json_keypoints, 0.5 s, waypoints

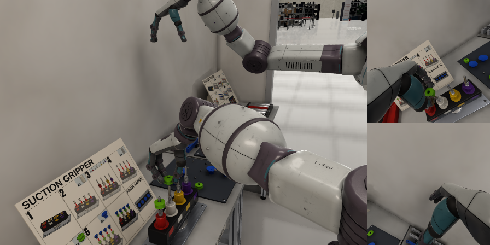R 835 -53 583, 0 0 -100, 100 0 0, 119, tips 21 -14 152, 30 130 154, 6 130 155. L 625 392 210, 0 0 -100, -100 0 0, 21, tips 22 -38 153, 34 -80 154, 9 -78 154. Base. Camera 262 1032 670, 40 -84 -36, -91 -42 -4
{"right": {"points": [834.8, -53.1, 703.0, 765.7, -53.5, 582.8, 904.7, -53.4, 583.2], "thumb": [21.3, -13.6, 151.9], "index": [29.9, 129.6, 153.6], "middle": [5.7, 130.2, 154.5]}, "left": {"points": [625.6, 391.6, 329.7, 604.5, 391.6, 209.8, 645.9, 391.6, 209.6], "thumb": [21.7, -37.5, 152.8], "index": [33.8, -80.3, 154.3], "middle": [9.0, -78.3, 154.0]}, "base": [0.0, 0.0, 0.000]}

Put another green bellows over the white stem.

{"right": {"points": [835.7, -52.9, 702.2, 766.5, -53.3, 582.0, 905.5, -53.2, 582.4]}, "left": {"points": [626.1, 393.4, 309.0, 612.4, 393.4, 189.1, 638.8, 393.4, 189.0], "thumb": [22.2, -47.8, 150.0], "index": [33.0, -75.1, 153.1], "middle": [8.8, -73.6, 152.3]}, "base": [0.1, 0.0, 0.000]}
